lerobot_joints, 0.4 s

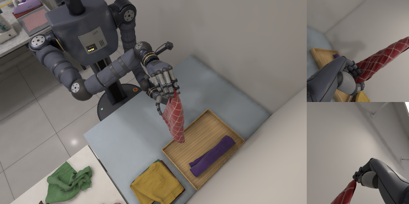R joints 84 -7 -68 77 -17 -85 69, 677 114 1302, 86 -9 -50, 50 -5 87, 0, tips 13 50 123, 23 53 127, 1 51 127, -13 47 122, -27 49 109. L joints 1 -5 -12 106 -56 -19 139, 607 114 1007, 83 -54 8, -54 -84 -3, 26, tips 15 -25 125, 21 -67 125, 4 -67 125, -13 -68 121, -28 -68 109. Torso joints 727. Base. Camera 936 -92 1835, -44 20 -88, 54 84 -8
{"right_j1.pos": 84.3, "right_j2.pos": -7.4, "right_j3.pos": -68.0, "right_j4.pos": 77.4, "right_j5.pos": -16.8, "right_j6.pos": -85.1, "right_j7.pos": 69.5, "right_grip.pos": 0, "right_thumb_x.pos": 13.2, "right_thumb_y.pos": 50.4, "right_thumb_z.pos": 123.3, "right_index_x.pos": 22.7, "right_index_y.pos": 53.0, "right_index_z.pos": 126.5, "right_middle_x.pos": 1.1, "right_middle_y.pos": 50.9, "right_middle_z.pos": 126.7, "right_ring_x.pos": -12.8, "right_ring_y.pos": 47.4, "right_ring_z.pos": 121.6, "right_little_x.pos": -27.2, "right_little_y.pos": 48.9, "right_little_z.pos": 108.7, "left_j1.pos": 0.6, "left_j2.pos": -5.5, "left_j3.pos": -12.1, "left_j4.pos": 105.7, "left_j5.pos": -56.3, "left_j6.pos": -18.9, "left_j7.pos": 139.4, "left_grip.pos": 27, "left_thumb_x.pos": 15.4, "left_thumb_y.pos": -25.4, "left_thumb_z.pos": 124.6, "left_index_x.pos": 21.0, "left_index_y.pos": -66.5, "left_index_z.pos": 125.3, "left_middle_x.pos": 3.8, "left_middle_y.pos": -66.9, "left_middle_z.pos": 125.4, "left_ring_x.pos": -12.8, "left_ring_y.pos": -67.6, "left_ring_z.pos": 121.4, "left_little_x.pos": -27.7, "left_little_y.pos": -67.7, "left_little_z.pos": 108.9, "t1.pos": 727.2, "forward.pos": 0.0, "left.pos": 0.0, "turn_left.pos": 0.0}

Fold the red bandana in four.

{"right_j1.pos": 84.3, "right_j2.pos": -7.4, "right_j3.pos": -68.0, "right_j4.pos": 77.4, "right_j5.pos": -16.8, "right_j6.pos": -85.1, "right_j7.pos": 69.4, "right_grip.pos": 0, "right_thumb_x.pos": 19.7, "right_thumb_y.pos": 83.2, "right_thumb_z.pos": 103.7, "right_index_x.pos": 18.2, "right_index_y.pos": 27.7, "right_index_z.pos": 114.2, "right_middle_x.pos": 5.3, "right_middle_y.pos": 37.7, "right_middle_z.pos": 119.5, "right_ring_x.pos": -12.8, "right_ring_y.pos": 47.4, "right_ring_z.pos": 121.6, "right_little_x.pos": -27.1, "right_little_y.pos": 48.9, "right_little_z.pos": 108.7, "left_j1.pos": 0.5, "left_j2.pos": -5.5, "left_j3.pos": -12.1, "left_j4.pos": 105.7, "left_j5.pos": -56.3, "left_j6.pos": -18.9, "left_j7.pos": 139.4, "left_grip.pos": 12, "left_thumb_x.pos": 15.4, "left_thumb_y.pos": -33.2, "left_thumb_z.pos": 124.6, "left_index_x.pos": 21.0, "left_index_y.pos": -58.4, "left_index_z.pos": 125.3, "left_middle_x.pos": 3.8, "left_middle_y.pos": -58.8, "left_middle_z.pos": 125.4, "left_ring_x.pos": -12.8, "left_ring_y.pos": -59.4, "left_ring_z.pos": 121.4, "left_little_x.pos": -27.8, "left_little_y.pos": -59.4, "left_little_z.pos": 108.9, "t1.pos": 727.2, "forward.pos": 0.2, "left.pos": 0.0, "turn_left.pos": 0.0}
